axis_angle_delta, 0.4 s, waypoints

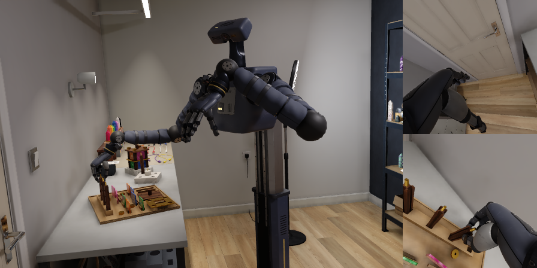R 545 -500 138, 0 0 -100, 99 -13 0, 4, tips 15 32 124, 16 58 125, 6 44 68, -10 40 60, -21 40 54. L 457 320 436, 0 0 -100, -100 0 0, 96, tips 15 12 123, 21 -106 124, 4 -106 125, -13 -107 122, -28 -104 102. Base. Camera 1071 1307 625, -52 -84 -16, -84 54 -6

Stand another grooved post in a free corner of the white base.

right position: 0.0 0.0 1.2; gripper: 0.0; thumb: 0.2 1.6 -0.5; index: 0.3 -1.4 -0.6; middle: 0.0 0.0 -0.4; ring: 0.0 0.1 -0.3; little: 0.0 0.1 -0.3
left position: 0.0 0.0 0.0
base: 0.0 0.0 0.0
